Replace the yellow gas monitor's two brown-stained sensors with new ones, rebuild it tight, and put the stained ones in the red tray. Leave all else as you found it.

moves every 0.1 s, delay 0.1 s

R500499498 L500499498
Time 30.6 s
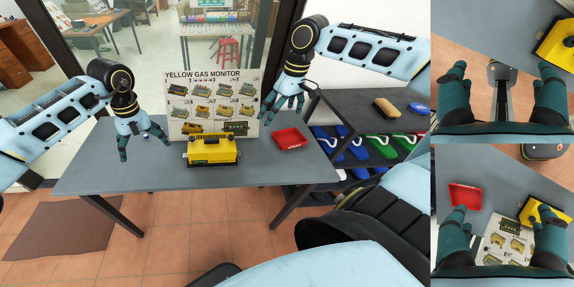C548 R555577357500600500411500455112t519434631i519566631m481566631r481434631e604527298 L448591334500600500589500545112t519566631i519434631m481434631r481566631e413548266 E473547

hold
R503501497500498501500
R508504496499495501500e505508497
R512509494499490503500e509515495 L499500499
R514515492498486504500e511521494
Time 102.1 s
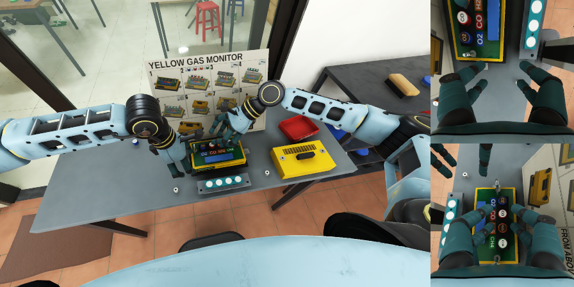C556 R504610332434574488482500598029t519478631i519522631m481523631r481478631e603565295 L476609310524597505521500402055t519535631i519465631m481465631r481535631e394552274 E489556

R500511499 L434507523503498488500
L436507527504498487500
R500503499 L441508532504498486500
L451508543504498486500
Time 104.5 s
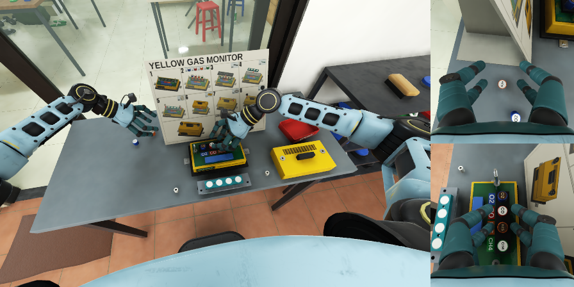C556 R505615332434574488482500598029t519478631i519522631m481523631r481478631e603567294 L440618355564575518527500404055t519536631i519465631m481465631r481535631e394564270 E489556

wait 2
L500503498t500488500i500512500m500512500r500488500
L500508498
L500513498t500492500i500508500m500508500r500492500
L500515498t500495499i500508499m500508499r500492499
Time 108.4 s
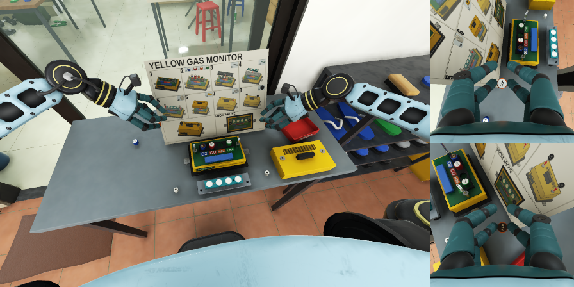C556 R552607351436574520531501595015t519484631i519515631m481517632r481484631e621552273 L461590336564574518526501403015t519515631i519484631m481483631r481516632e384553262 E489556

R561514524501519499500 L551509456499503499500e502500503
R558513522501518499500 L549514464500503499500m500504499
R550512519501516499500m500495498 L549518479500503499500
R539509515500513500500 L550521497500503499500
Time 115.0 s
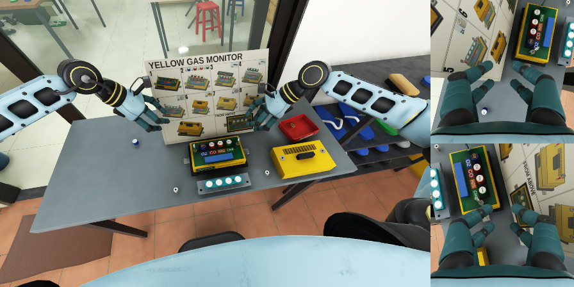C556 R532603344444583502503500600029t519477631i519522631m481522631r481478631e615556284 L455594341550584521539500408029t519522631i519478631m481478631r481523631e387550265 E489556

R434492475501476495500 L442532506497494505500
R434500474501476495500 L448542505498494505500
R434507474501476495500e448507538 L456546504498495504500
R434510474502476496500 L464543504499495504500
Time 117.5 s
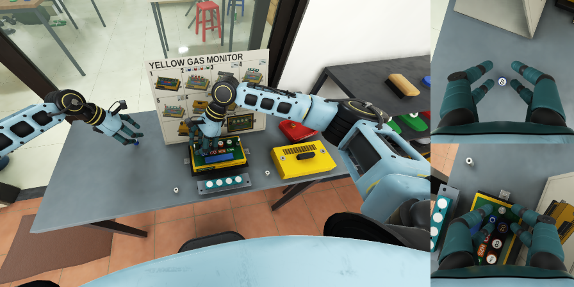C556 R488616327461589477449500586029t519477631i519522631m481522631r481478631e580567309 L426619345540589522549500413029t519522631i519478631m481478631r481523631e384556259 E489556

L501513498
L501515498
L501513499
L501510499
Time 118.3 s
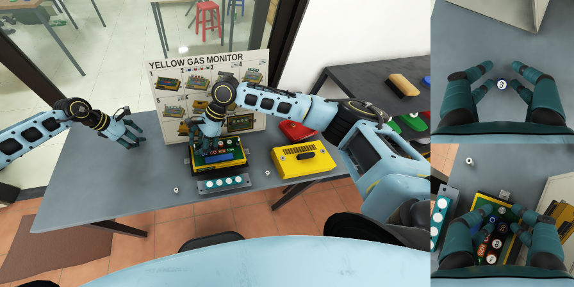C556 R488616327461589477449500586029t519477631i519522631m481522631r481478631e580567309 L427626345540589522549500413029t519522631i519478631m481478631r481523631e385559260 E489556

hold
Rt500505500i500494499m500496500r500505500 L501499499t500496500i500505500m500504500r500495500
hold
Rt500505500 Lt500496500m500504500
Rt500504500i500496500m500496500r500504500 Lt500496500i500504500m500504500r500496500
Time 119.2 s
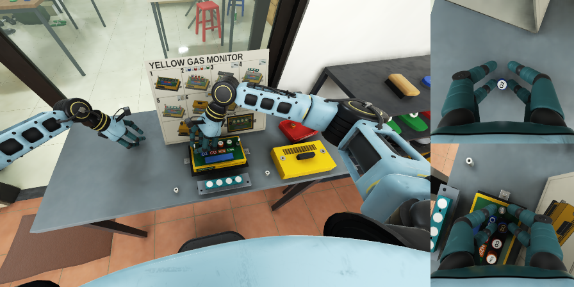C556 R488616327461589477449500586014t519485630i519515630m481517630r481484631e580567309 L427626345540589522549500413015t519516630i519485630m481483630r481516630e385559260 E489556

Lt500493498i500510496m500513495r500487495
Rt500494502i500508503m500499501r500499501 Lt500492497i500512495m500515494r500485494
R502498499t500492503i500510504 L501498499t500495498i500508496r500486494
R502493499t500492503i500511504r500499501 L501493499t500506503i500490504m500500501r500501501
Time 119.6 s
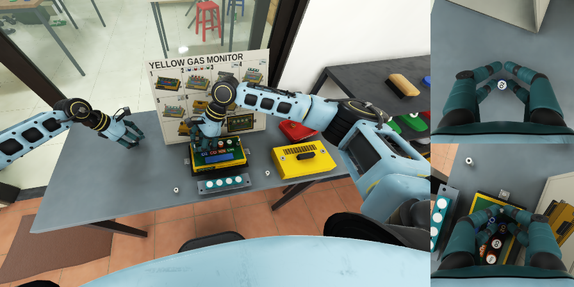C556 R488616327461589477449500586003t519490629i519509629m481517630r481485630e580567308 L427626344540589522549500413000t519509628i519494627m481484630r481515630e385559260 E489556

R502486499t500497501i500505501 L502486499t500507503
R503475500500501500500t500501500i500500499m500497500 L508475498500501500500
R507467501500503500500i500498499 L517464496500503500500
R518468505500509500500m500497500 L529454494500504500500m500502500
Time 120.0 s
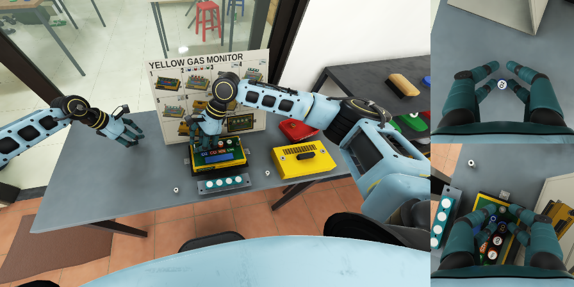C556 R489612328461589477449500586018t519483631i519518631m481517632r481483632e581565309 L427622344540589522549500413012t519515631i519486630m481483631r481517632e385557260 E489556

R533475509500515500500r500502500e531486491 L539450492500505500500r500498500
R549483514500523501500i500499500m500497499r500502499e545487482 L547452490500506500500m500502500
R560488517500528501500r500503499 L554457489499508500500r500497499e509484517
R566491519499531500500 L559467488499509500500m500502499e512488520
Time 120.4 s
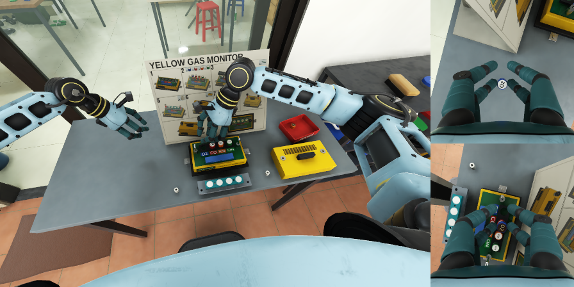C556 R498603331458589484463499593016t519484631i519516631m481516632r481483632e590561306 L438607342541589521544501410015t519515631i519485631m481483632r481517632e385553261 E489556

R566493519499531500500r500504499 L563477487499509500500m500503499e516491524
R565498519499531500500 L566488486500509500500r500497499e520496527
R563504519500530500500 L567494486500509499500e523499528
R563510519500531499500m500497498 L568498485500510499500e526499529
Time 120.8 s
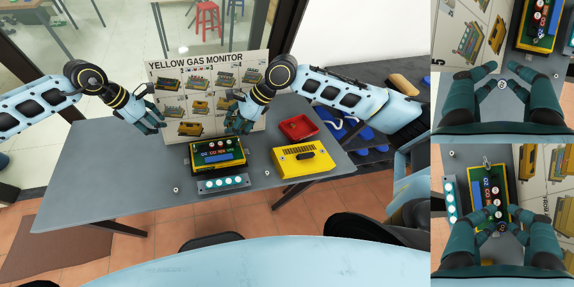C556 R519601337454589499498500600015t519484631i519516631m481516632r481483632e607557294 L458598338542589516535500406015t519515631i519485631m481483632r481516631e389549268 E489556

R564512519500531499500r500504498 L567499485500510499500
R565514519500532499500 L565502486500509500500
R566514520500532500500r500505498 L561505487500508499500m500504498
R566514520500532500500m500496499 L550515489500507499500r500496498
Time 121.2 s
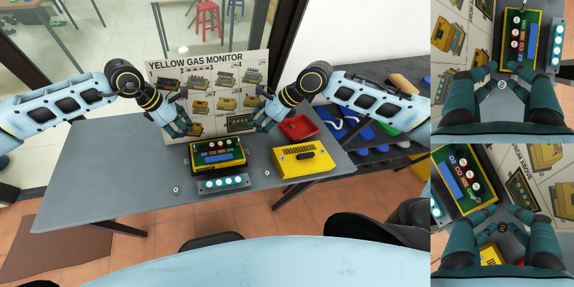C556 R540604344457589515534500594015t519484631i519515631m481516631r481484631e618553281 L481598333544589511525500403015t519515631i519485631m481483632r481516631e398549278 E489556

R565514520500532499500 L536525492501505499500
R565513520500532499500 L519528495
R563513519500532499500m500495499 L508526497m500504499
R561512519501531499500 L501519498r500496499
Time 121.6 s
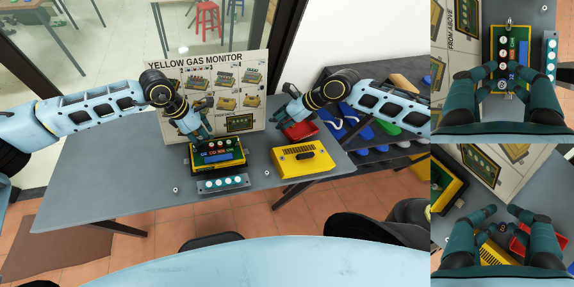C556 R563610352465589529566501575015t519484631i519515631m481516631r481484631e622549271 L495605331544589508518500402015t519515631i519485631m481484631r481516631e406552284 E489556

R557511517501529499500 L499513498500501500500
R547509514501524499500r500505499 L499507499
R535507510500518500500 L499503499500500500500
R522504507500512500500m500495498 Lm500505499
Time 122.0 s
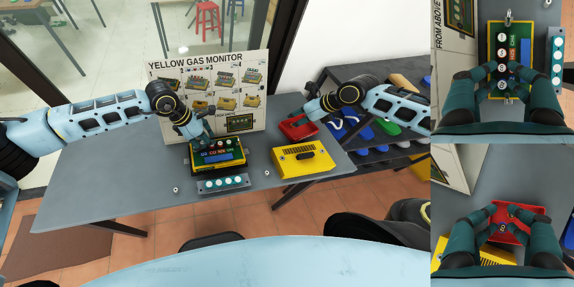C556 R583614358477589539587500549015t519484631i519515631m481516631r481484631e624548267 L495610330545589508517500401015t519515631i519485631m481484631r481516631e407555284 E489556

R514502504500507499500 Lr500495499
hold
R502500500m500495498
hold
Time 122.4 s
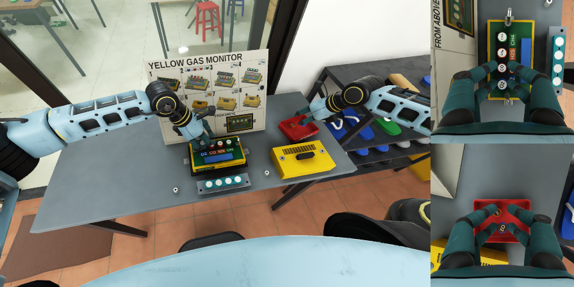C556 R589615360482589542592500539015t519484631i519515631m481516631r481484631e624548267 L495610330545589508518500402015t519515631i519485631m481484631r481516631e407555284 E489556

Rm500494498
Rr500506498
Lm500505498
hold
Rm500494499
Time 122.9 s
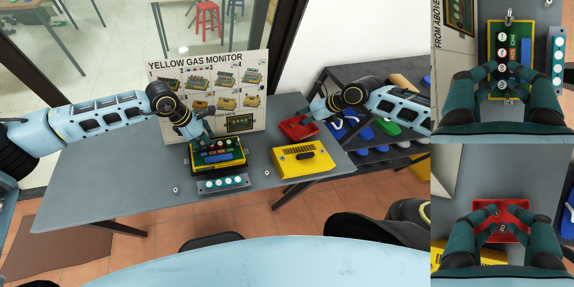C556 R589615360482589542592500539015t519484631i519515631m481516631r481484631e624548267 L495610330545589508518500402015t519515631i519485631m481484631r481516631e407555284 E489556

R498499499 L498499499m500505498r500494498
hold
hold
Rm500494498
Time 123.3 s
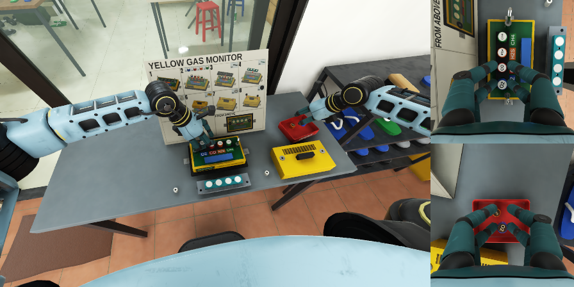C556 R589615360482589542592500539015t519484631i519515631m481516632r481484631e624548267 L495610330545589508518500402015t519515631i519485631m481484631r481516631e407555284 E489556

R499498498r500507498
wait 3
R499500499 L499501499m500506498r500494498
R499504499m500494497 L499504499
R499510499500501500500 L499508499
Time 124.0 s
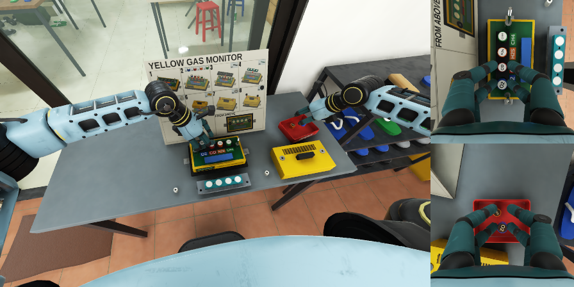C556 R589615360482589542592500539015t519484631i519515631m481516632r481484631e624548267 L495611330545589508518500402015t519515631i519485631m481484631r481516631e407555284 E489556

R499518499m500493497 L499511499
R499523499 L499513498
R499522499 L499511498
R499517498 L499507498
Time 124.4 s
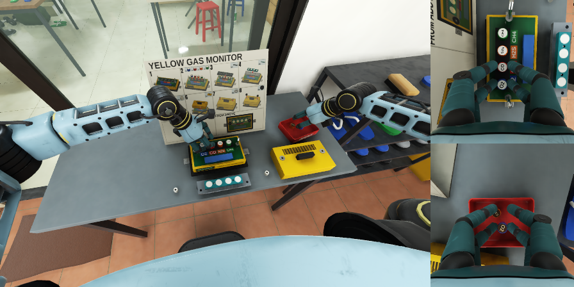C556 R589621360483589542592500538015t519484631i519515631m481516631r481484631e624549268 L495614330545589508518500402015t519515631i519485631m481484631r481516631e407556283 E489556

R500510498 L499504499
R499506499m500493498 Lr500493497
Rr500507497 Lr500493497
R499501499 Lm500506499r500493498
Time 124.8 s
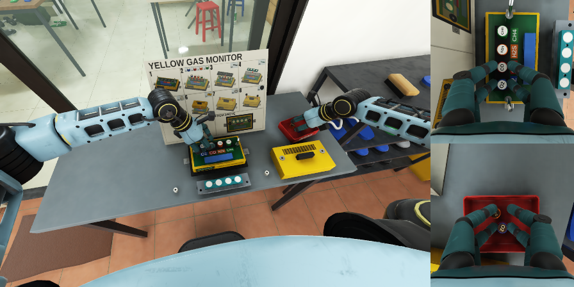C556 R589625360483589542592500538015t519484631i519515631m481516631r481484631e623550269 L495616330545589508518500402015t519515631i519485631m481484631r481516631e407557283 E489556

hold
hold
Rt500488500i500512500m500506499r500494499 Lt500507500i500493500m500498499r500501499
Rt500480500i500520500m500517499r500483499 Lm500497498r500502498
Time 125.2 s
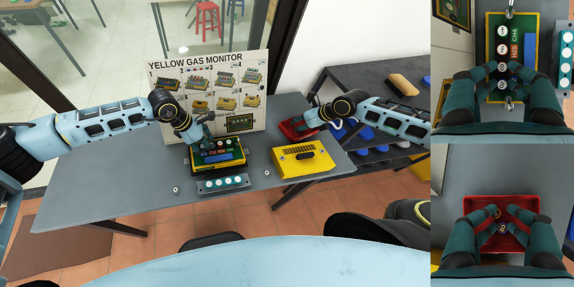C556 R589626360483589542592500538015t519484631i519516631m481516631r481484631e623551269 L495616330545589508518500402015t519516631i519485631m481484631r481516631e407557284 E489556

R499499499i500518500m500520499r500480499 Lm500496498r500503498
Rm500516500r500484500 Lm500496499r500504499
Rm500508501r500492501 Lm500496501r500504501
Rt500499500 Lr500504501
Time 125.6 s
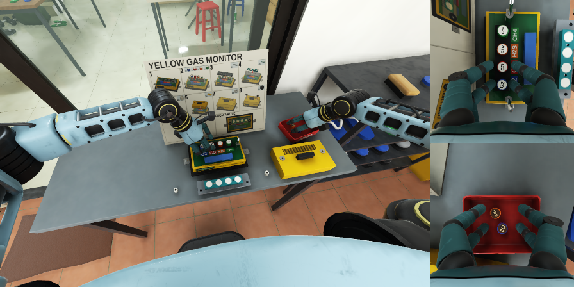C556 R589626360483589542592500538052t519465631i519534631m481534630r481466630e623550269 L495616330545589508518500402028t519522631i519478631m481480630r481519629e407557283 E489556

Lm500498501r500503501
hold
R500498499 L499498499r500501501
Rm500499500
R499494499 L499495499
R499490499 L500491498
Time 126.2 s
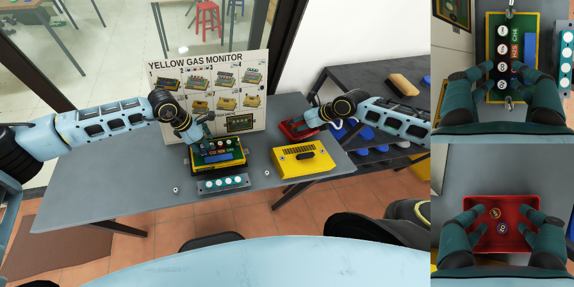C556 R589625360483589542592500538054t519465631i519535631m481536631r481465631e623550269 L495616330545589508518500402029t519522631i519478631m481478631r481523631e407557283 E489556

R497482497500499500500 L498482496
R493473494499497500500 L495471491
R484469486498492499500 L490464484
R471473476496485498500 L485464475
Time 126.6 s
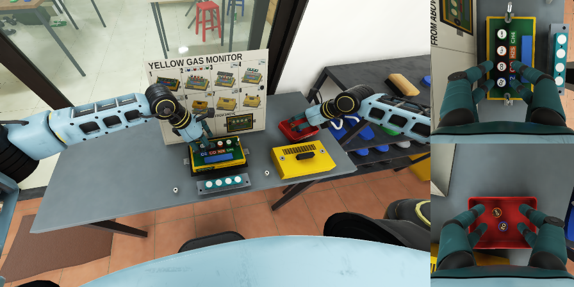C556 R588621359482589541592500539054t519465631i519535631m481535631r481465631e624549268 L494611330545589508518500402029t519522631i519478631m481478631r481523631e406555283 E489556

R459481468494480496500 L479474468
R451490462493476495500 L476490462e471490477
R447495459493474495500 L474507458499499500500e469497472
R446498457493473494500 L472522455e468505467
